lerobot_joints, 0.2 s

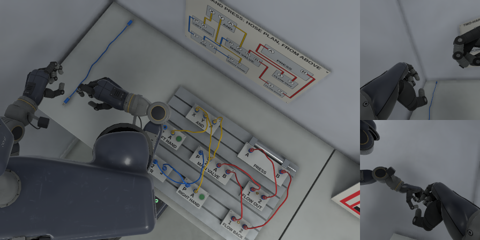R joints 22 -22 6 127 94 -92 -53, 288 -61 328, 13 83 -54, 51 41 76, 13, tips 17 27 106, 18 67 108, 6 43 74, -10 40 66, -21 39 60. L joints 0 -23 -24 136 3 -44 9, 376 14 290, 40 -47 -79, -85 12 -50, 13, tips 17 -27 106, 17 -67 108, 6 -43 74, -10 -40 66, -21 -39 59. Torso joints 719. Base. Camera 7 -321 1237, 20 -2 -98, -11 -99 0
{"right_j1.pos": 21.6, "right_j2.pos": -21.9, "right_j3.pos": 5.9, "right_j4.pos": 127.4, "right_j5.pos": 94.3, "right_j6.pos": -91.8, "right_j7.pos": -52.8, "right_grip.pos": 14, "right_thumb_x.pos": 17.4, "right_thumb_y.pos": 26.9, "right_thumb_z.pos": 106.4, "right_index_x.pos": 17.6, "right_index_y.pos": 67.1, "right_index_z.pos": 107.9, "right_middle_x.pos": 6.4, "right_middle_y.pos": 43.3, "right_middle_z.pos": 74.3, "right_ring_x.pos": -9.9, "right_ring_y.pos": 40.1, "right_ring_z.pos": 65.7, "right_little_x.pos": -21.4, "right_little_y.pos": 39.0, "right_little_z.pos": 59.8, "left_j1.pos": 0.0, "left_j2.pos": -22.9, "left_j3.pos": -24.4, "left_j4.pos": 135.7, "left_j5.pos": 3.4, "left_j6.pos": -44.3, "left_j7.pos": 8.8, "left_grip.pos": 13, "left_thumb_x.pos": 17.4, "left_thumb_y.pos": -27.3, "left_thumb_z.pos": 106.5, "left_index_x.pos": 17.3, "left_index_y.pos": -67.1, "left_index_z.pos": 107.7, "left_middle_x.pos": 6.0, "left_middle_y.pos": -43.2, "left_middle_z.pos": 73.8, "left_ring_x.pos": -10.0, "left_ring_y.pos": -39.7, "left_ring_z.pos": 65.9, "left_little_x.pos": -21.2, "left_little_y.pos": -39.3, "left_little_z.pos": 59.3, "t1.pos": 719.2, "forward.pos": 0.0, "left.pos": 0.0, "turn_left.pos": 0.0}

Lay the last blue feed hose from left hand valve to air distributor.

{"right_j1.pos": 21.7, "right_j2.pos": -22.2, "right_j3.pos": 6.1, "right_j4.pos": 127.6, "right_j5.pos": 94.5, "right_j6.pos": -91.9, "right_j7.pos": -53.0, "right_grip.pos": 14, "right_thumb_x.pos": 17.6, "right_thumb_y.pos": 26.9, "right_thumb_z.pos": 106.4, "right_index_x.pos": 17.6, "right_index_y.pos": 67.0, "right_index_z.pos": 108.0, "right_middle_x.pos": 6.4, "right_middle_y.pos": 43.3, "right_middle_z.pos": 74.4, "right_ring_x.pos": -10.0, "right_ring_y.pos": 40.0, "right_ring_z.pos": 65.7, "right_little_x.pos": -20.7, "right_little_y.pos": 39.1, "right_little_z.pos": 59.2, "left_j1.pos": -0.1, "left_j2.pos": -23.2, "left_j3.pos": -24.6, "left_j4.pos": 135.8, "left_j5.pos": 2.9, "left_j6.pos": -44.1, "left_j7.pos": 9.0, "left_grip.pos": 14, "left_thumb_x.pos": 17.3, "left_thumb_y.pos": -27.2, "left_thumb_z.pos": 106.5, "left_index_x.pos": 17.3, "left_index_y.pos": -67.0, "left_index_z.pos": 107.7, "left_middle_x.pos": 6.0, "left_middle_y.pos": -43.9, "left_middle_z.pos": 73.3, "left_ring_x.pos": -10.1, "left_ring_y.pos": -40.0, "left_ring_z.pos": 65.4, "left_little_x.pos": -20.9, "left_little_y.pos": -39.4, "left_little_z.pos": 59.3, "t1.pos": 719.2, "forward.pos": 17.4, "left.pos": 10.1, "turn_left.pos": 4.0}
